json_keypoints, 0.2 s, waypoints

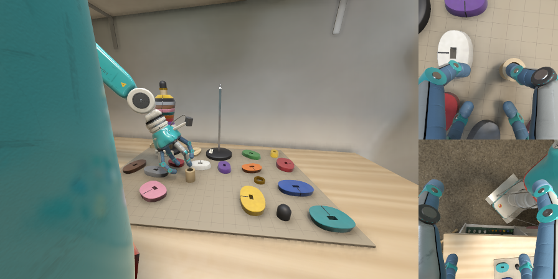R 311 -221 439, -28 -20 -94, -9 98 -19, 126, tips 0 -73 123, 72 0 123, 0 72 123, -72 0 123. L 288 461 49, 39 -27 -88, 13 -93 34, 61, tips 0 37 124, 37 0 123, 0 -37 123, -37 0 123. Base. Head 56 18. Camera 129 77 262, 54 78 -31, 82 -57 0
{"right": {"points": [345.1, -196.9, 551.8, 318.0, -292.9, 452.9, 304.6, -150.0, 425.8], "thumb": [0.0, -72.5, 123.2], "index": [72.4, 0.0, 123.3], "middle": [0.0, 72.4, 123.3], "ring": [-72.4, 0.0, 123.3]}, "left": {"points": [241.5, 492.8, 155.2, 293.3, 423.2, 63.0, 283.0, 498.4, 35.7], "thumb": [0.0, 36.9, 123.5], "index": [37.1, 0.0, 123.2], "middle": [0.0, -37.1, 123.2], "ring": [-37.1, 0.0, 123.2]}, "base": [0.0, 0.0, 0.000], "head": [0.969, 0.318]}

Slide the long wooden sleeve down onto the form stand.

{"right": {"points": [345.2, -196.9, 551.8, 318.1, -292.9, 452.9, 304.7, -149.9, 425.8]}, "left": {"points": [242.0, 492.8, 167.0, 293.8, 423.3, 74.7, 283.5, 498.3, 47.5], "thumb": [0.0, 37.0, 123.0], "index": [37.4, 0.0, 123.2], "middle": [0.0, -37.4, 123.2], "ring": [-37.4, 0.0, 123.2]}, "base": [0.4, 0.0, 0.000], "head": [0.967, 0.320]}
